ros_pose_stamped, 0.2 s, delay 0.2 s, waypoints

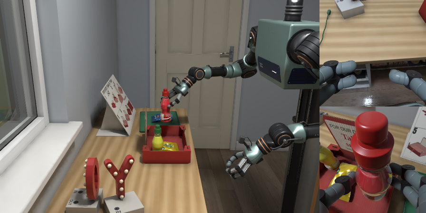R 516 -332 960, 71 29 -64, 38 -93 -1, 47, tips 0 -32 145, 12 32 146, -12 32 146. L 332 220 878, 75 -12 -65, -19 -98 -4, 44, tips 0 31 129, 12 -30 130, -12 -30 131. Base. Camera 661 1237 1485, -7 -94 -32, -100 7 1
right_pose: {position: {x: 0.5163, y: -0.3318, z: 0.9601}, orientation: {x: -0.889, y: -0.171, z: -0.416, w: 0.086}}
right_gripper: {position: 0.0466}
right_thumb: {thumb_x: 0.0000, thumb_y: -0.0316, thumb_z: 0.1449}
right_index: {index_x: 0.0115, index_y: 0.0321, index_z: 0.1464}
right_middle: {middle_x: -0.0115, middle_y: 0.0320, middle_z: 0.1462}
left_pose: {position: {x: 0.3323, y: 0.2204, z: 0.8782}, orientation: {x: 0.904, y: -0.096, z: 0.415, w: 0.023}}
left_gripper: {position: 0.0441}
left_thumb: {thumb_x: 0.0000, thumb_y: 0.0313, thumb_z: 0.1294}
left_index: {index_x: 0.0115, index_y: -0.0300, index_z: 0.1304}
left_middle: {middle_x: -0.0115, middle_y: -0.0299, middle_z: 0.1307}
base: {forward: 0.0000, left: 0.0000, turn_left: 0.000}

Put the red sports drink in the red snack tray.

right_pose: {position: {x: 0.4956, y: -0.1901, z: 0.9601}, orientation: {x: -0.868, y: -0.250, z: -0.411, w: 0.123}}
right_gripper: {position: 0.0324}
right_thumb: {thumb_x: 0.0000, thumb_y: -0.0047, thumb_z: 0.1356}
right_index: {index_x: 0.0115, index_y: 0.0102, index_z: 0.1406}
right_middle: {middle_x: -0.0115, middle_y: 0.0091, middle_z: 0.1401}
left_pose: {position: {x: 0.3317, y: 0.2203, z: 0.8790}, orientation: {x: 0.904, y: -0.099, z: 0.414, w: 0.023}}
left_gripper: {position: 0.0442}
left_thumb: {thumb_x: 0.0000, thumb_y: 0.0312, thumb_z: 0.1297}
left_index: {index_x: 0.0115, index_y: -0.0293, index_z: 0.1311}
left_middle: {middle_x: -0.0115, middle_y: -0.0298, middle_z: 0.1309}
base: {forward: 0.0003, left: 0.0004, turn_left: -0.001}
